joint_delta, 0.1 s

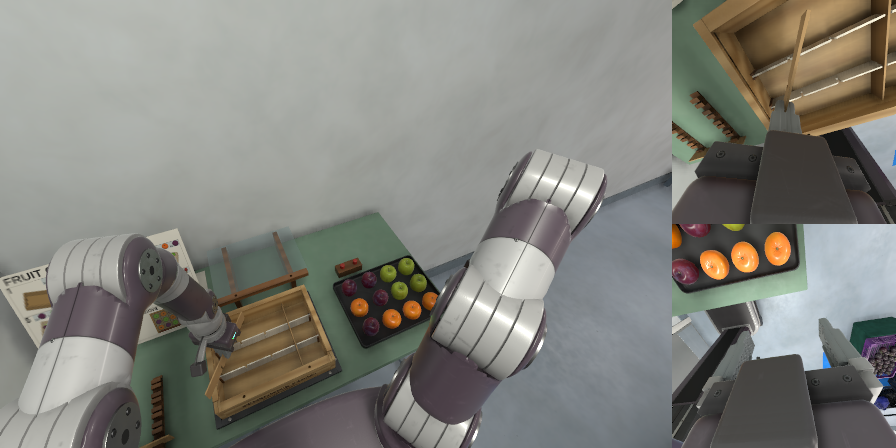R joints 60 22 28 103 0 27 -60, 239 -500 208, 0 0 -100, 0 -100 0, 94. L joints -14 34 34 98 -1 14 -19, 397 102 118, 0 1 -100, -56 -83 0, 2. Torso joints 812. Base. Camera 16 -34 889, 63 -28 -72, -40 -92 0

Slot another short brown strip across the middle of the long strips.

R500500500500501501499500 L433525480463519531647498 B500500500
